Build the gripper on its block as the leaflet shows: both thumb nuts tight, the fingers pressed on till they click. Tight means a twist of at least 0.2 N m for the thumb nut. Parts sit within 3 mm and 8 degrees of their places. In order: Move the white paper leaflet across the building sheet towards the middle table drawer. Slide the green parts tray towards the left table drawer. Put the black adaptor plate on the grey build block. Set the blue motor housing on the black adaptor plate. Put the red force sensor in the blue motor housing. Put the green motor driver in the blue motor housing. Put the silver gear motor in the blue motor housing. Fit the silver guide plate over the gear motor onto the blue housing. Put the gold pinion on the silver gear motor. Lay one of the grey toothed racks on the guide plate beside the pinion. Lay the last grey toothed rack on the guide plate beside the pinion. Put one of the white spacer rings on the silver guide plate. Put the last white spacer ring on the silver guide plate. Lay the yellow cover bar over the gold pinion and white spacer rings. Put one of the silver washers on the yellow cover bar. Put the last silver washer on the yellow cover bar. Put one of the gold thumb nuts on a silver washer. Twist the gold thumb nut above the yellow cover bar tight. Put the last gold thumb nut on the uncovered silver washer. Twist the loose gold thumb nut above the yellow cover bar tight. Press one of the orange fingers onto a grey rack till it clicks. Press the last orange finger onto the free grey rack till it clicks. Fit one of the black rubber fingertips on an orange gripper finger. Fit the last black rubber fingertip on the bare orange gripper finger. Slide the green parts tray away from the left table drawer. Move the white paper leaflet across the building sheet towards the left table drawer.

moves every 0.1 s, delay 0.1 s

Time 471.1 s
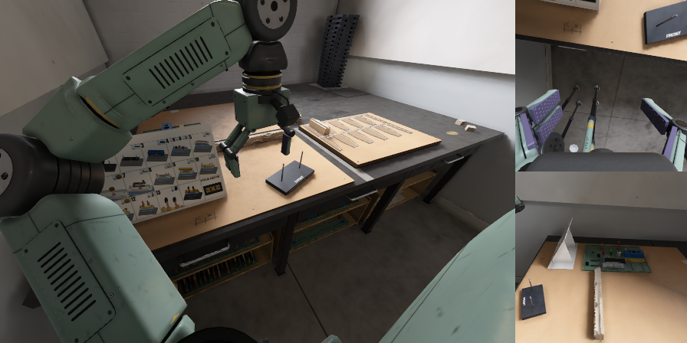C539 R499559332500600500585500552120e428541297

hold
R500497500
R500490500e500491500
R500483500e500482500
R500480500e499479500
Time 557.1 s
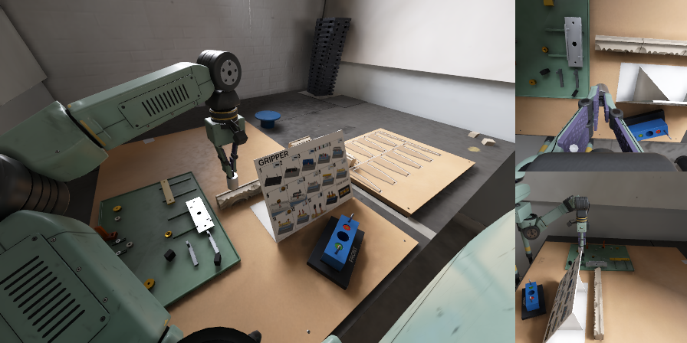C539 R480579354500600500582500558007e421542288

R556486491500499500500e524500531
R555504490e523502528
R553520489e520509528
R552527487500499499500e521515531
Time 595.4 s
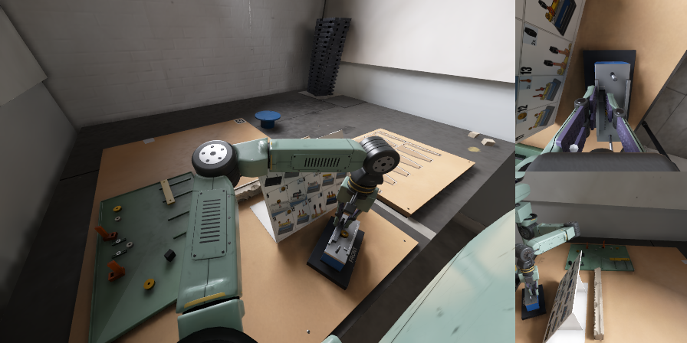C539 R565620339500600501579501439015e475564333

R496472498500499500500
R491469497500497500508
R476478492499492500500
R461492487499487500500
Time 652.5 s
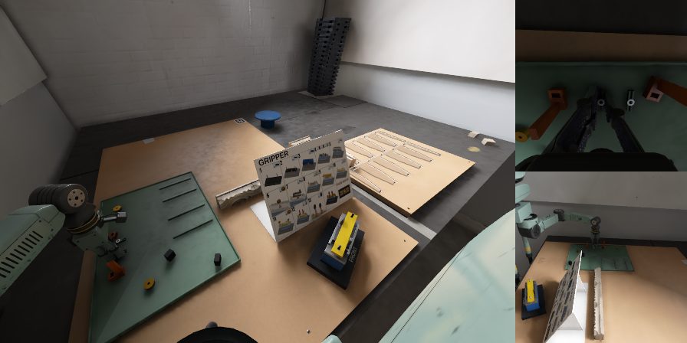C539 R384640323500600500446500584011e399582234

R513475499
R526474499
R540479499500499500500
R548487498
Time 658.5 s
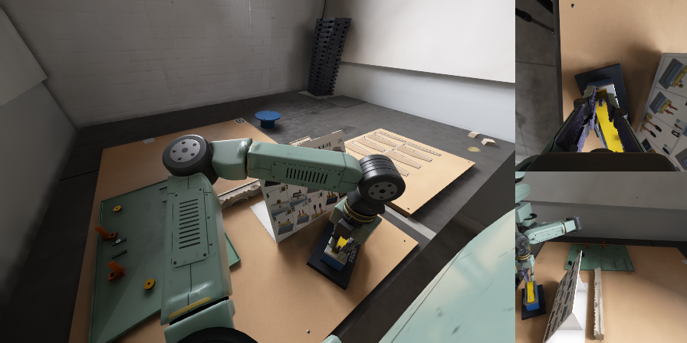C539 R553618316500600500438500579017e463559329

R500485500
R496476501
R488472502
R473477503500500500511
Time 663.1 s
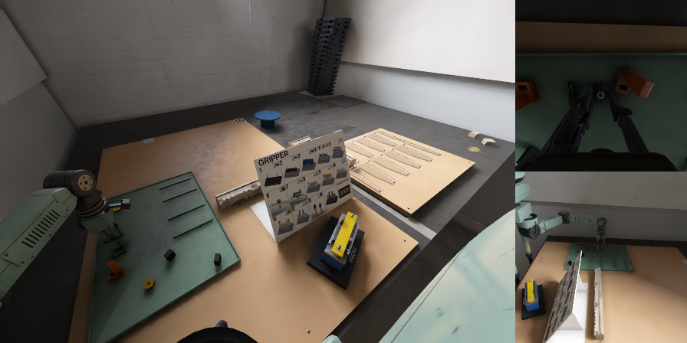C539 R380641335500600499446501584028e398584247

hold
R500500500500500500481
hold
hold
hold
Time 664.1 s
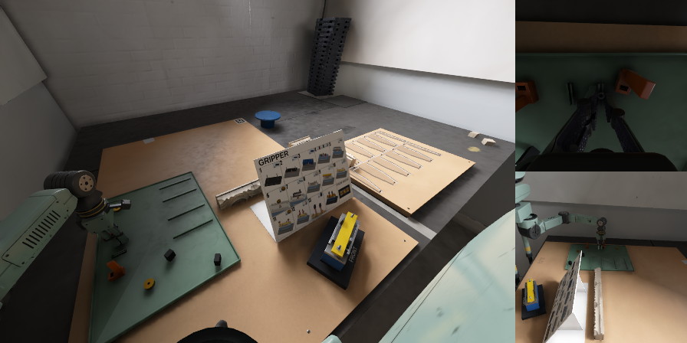C539 R380641335500600499446501584011e398585247

hold
hold
hold
R500490500
R502480500
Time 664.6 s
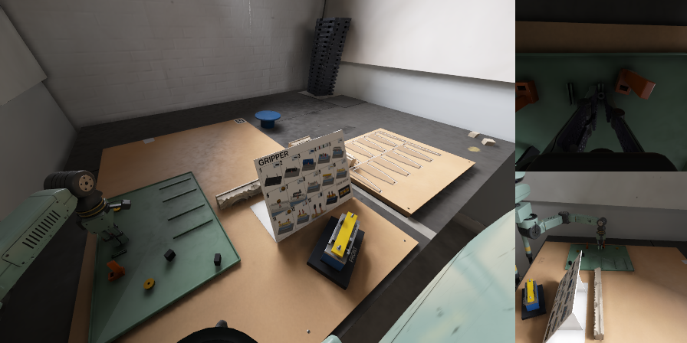C539 R380641335500600499446501584011e398585247

R512473498
R524472496
R538478494500499500500e500494491
R548487493e500499490
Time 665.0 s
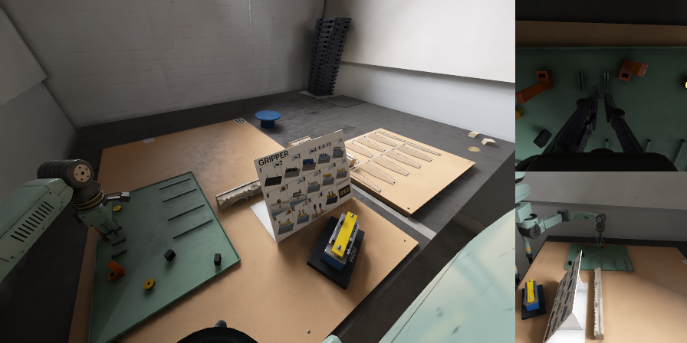C539 R385630334500600500446500584011e398579245

R553491493e501495493
R553492493e501494497
R555491494500499499500e500496500
R554491495
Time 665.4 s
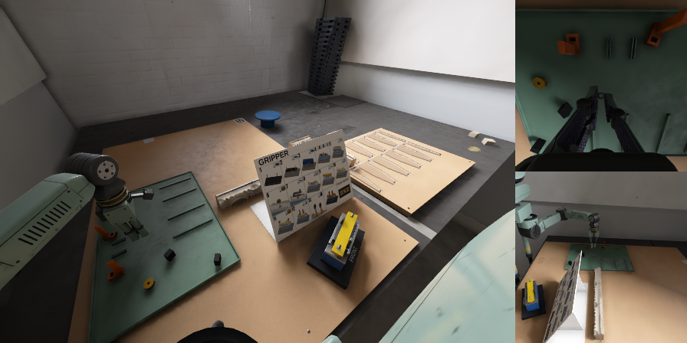C539 R408625331499600500446500584011e399577242

R555493495499499499500
R554493496
R554492497
R554493498500499499500
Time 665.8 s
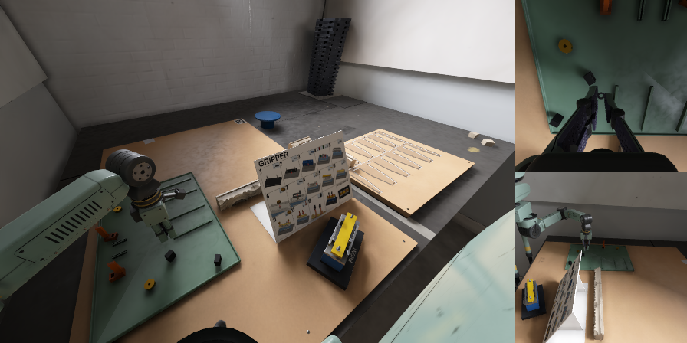C539 R432622329499600500444500583011e399575246

R555493499
R556493499
R555494500500499499500
R555494501
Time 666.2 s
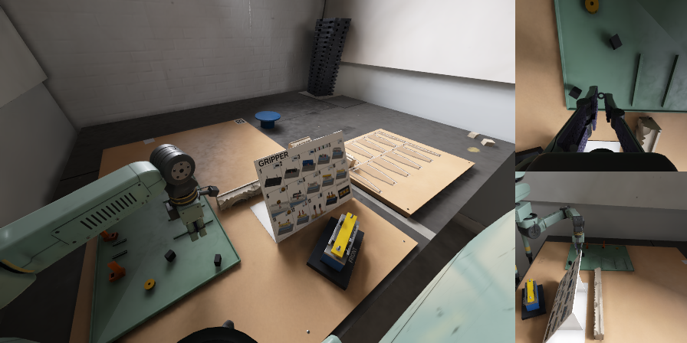C539 R455619328499600500444500583011e400570258

R556494502
R556494503
R555495503500499499500
R556495504
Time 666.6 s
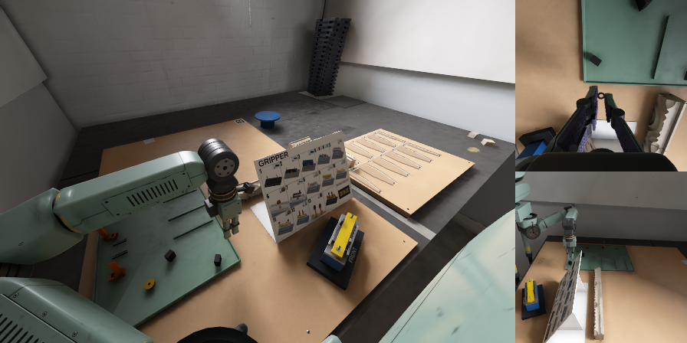C539 R479617329499600500443500582011e406562276

R555495505500499499500
R555496506
R555496506e537492543
R554496507500499499500e538506545
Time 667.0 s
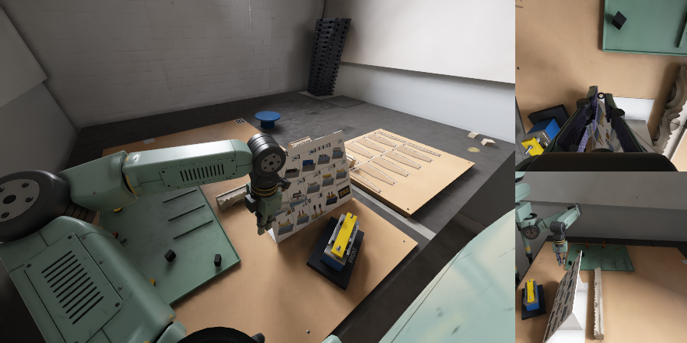C539 R504615331499600500442500581011e420555297

R555497508e543507544
R553497509500499499500e545499536
R555497509
R554497510
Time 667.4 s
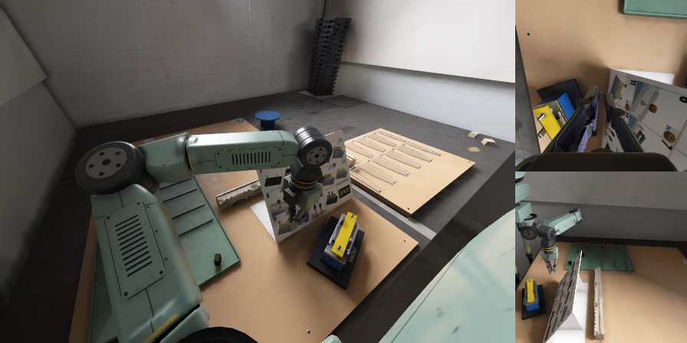C539 R528612334500600499440500580011e440555316

R553498511
R553499512501499499500
R553499512
R553498513500499499500
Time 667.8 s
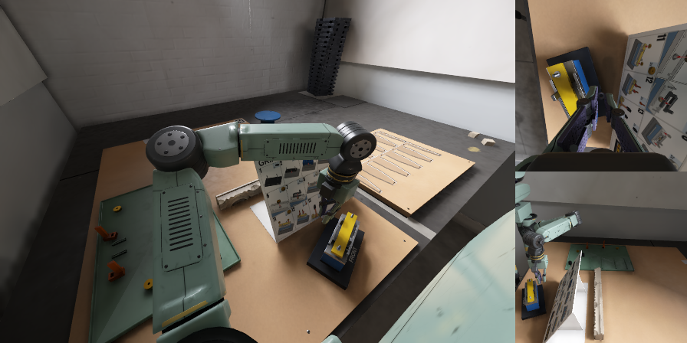C539 R552612339500600499440501580011e462552327

R545499512
R536501511
R525503508
R514505505
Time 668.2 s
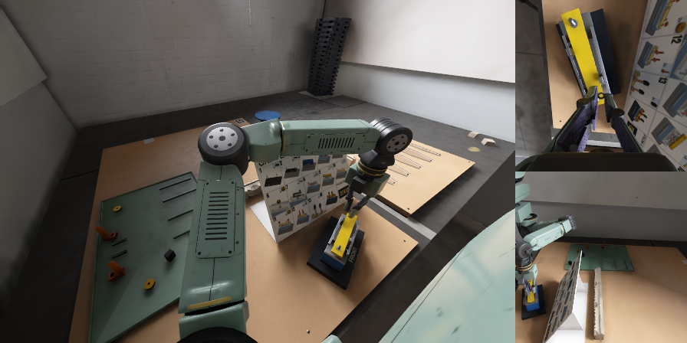C539 R572611344500600498439501579011e483553331

R505504503
hold
hold
hold
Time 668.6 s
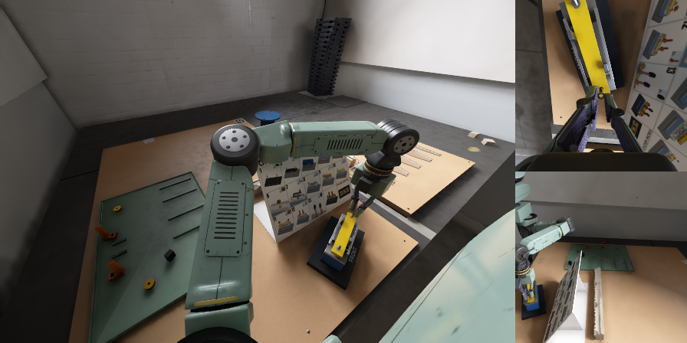C539 R576613345501600499439501579011e486554332

R500500500
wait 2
R500504500501500500500
R500508499
R500507499501499500500
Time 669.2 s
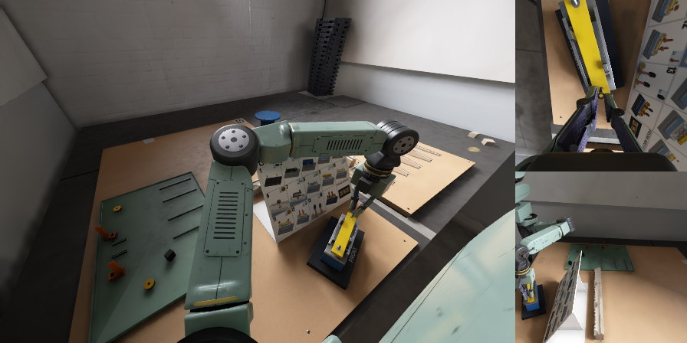C539 R576613345501600500439501579011e486554332

R500505500
R500504500
R500504500
R500503500
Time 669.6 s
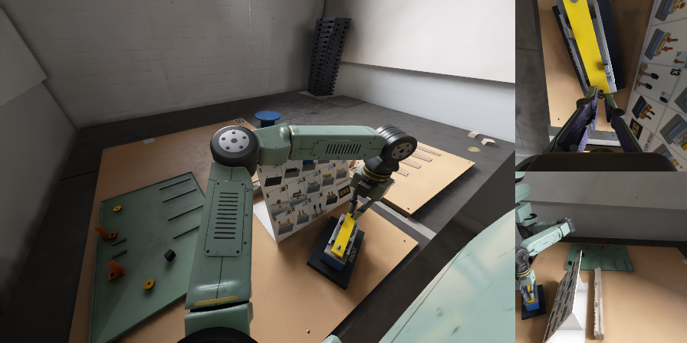C539 R576616345501600501438500579011e486555332

hold
hold
hold
R500501500
R500503500
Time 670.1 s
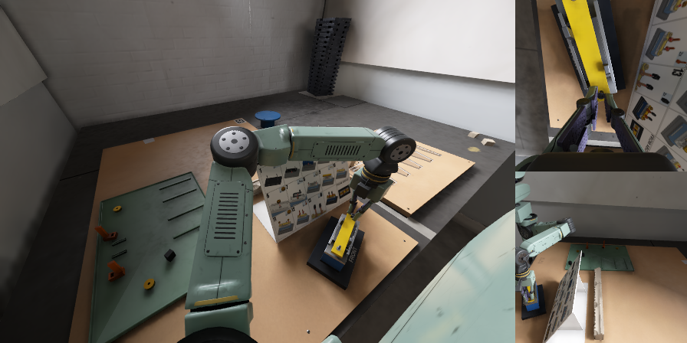C539 R576617345501600501439500579011e486556332

R500503500
R500503500
hold
hold
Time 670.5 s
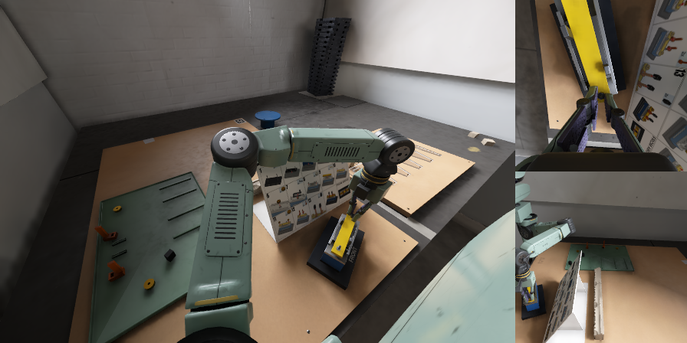C539 R576618345501600501439500579011e486556332

hold
R500500500500500500506
hold
hold
hold
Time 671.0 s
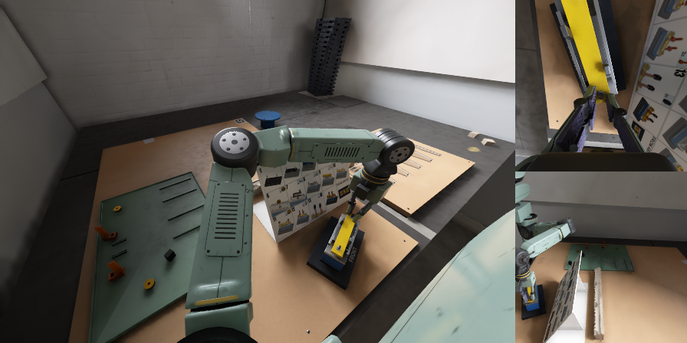C539 R576618345501600501439500579017e486556332

R500495500
R500485500
R496476499
R488471497e490491496
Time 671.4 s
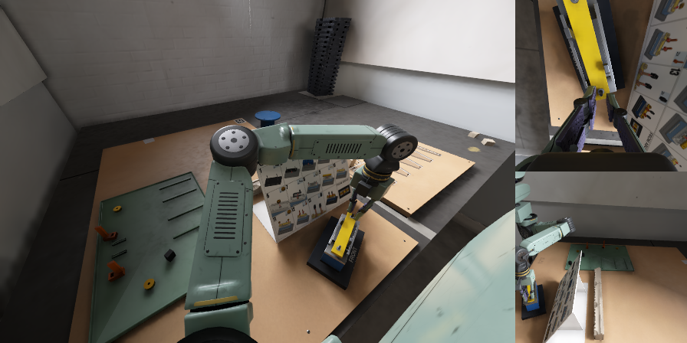C539 R576614345501600501439500579017e486555332

R474478493500500501525e476497497
R456492488500499501500e457500495
R444503485500498500500
R442506484499498500500
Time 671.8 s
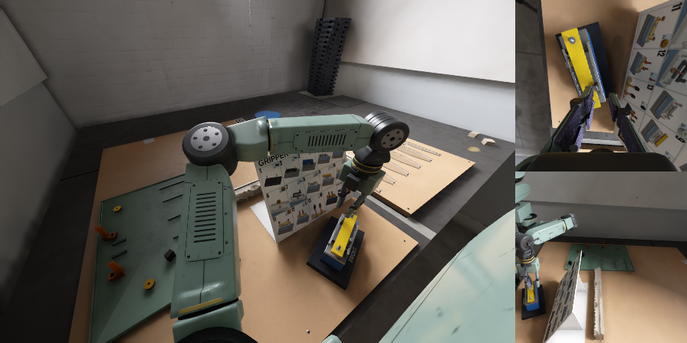C539 R561607341500600501438499578029e474552330

R441507483499498501500
R442507484499498501500
R441508484499498501500
R442509484499498500500
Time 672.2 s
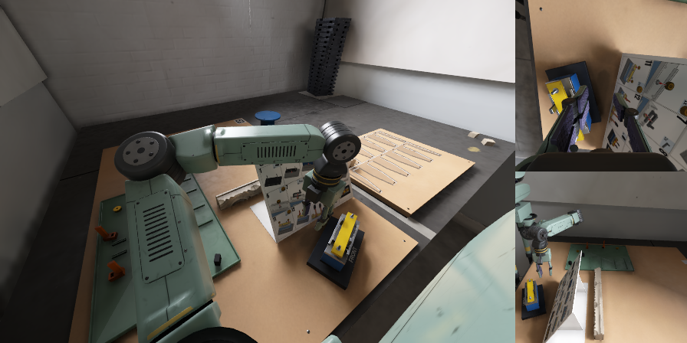C539 R535610333501600501435499576042e448553321

R442509483499498500500
R440509483499498501500e448517459
R440510483499498501500
R441512484499498501500
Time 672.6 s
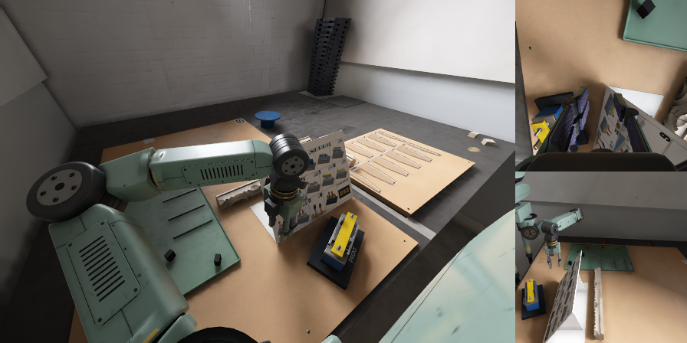C539 R509614326501600501433500574042e425559305

R442512484499498501500
R442512484499498501500
R442512484499498501500
R441513483499498501500
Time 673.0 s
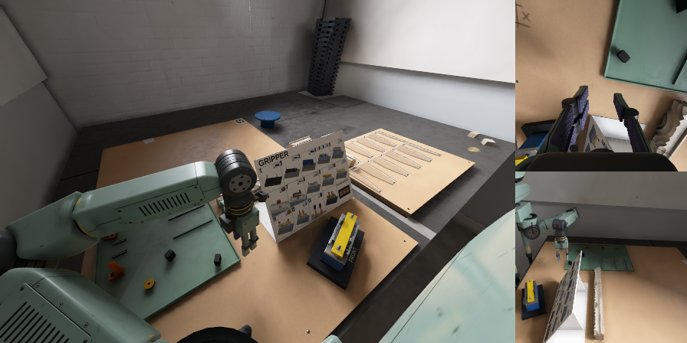C539 R484619319501600501431500572042e406568280

R441513483500498501500e484510425
R443513484500498501500e492506428
R441514484500498501500
R443515484499498500500
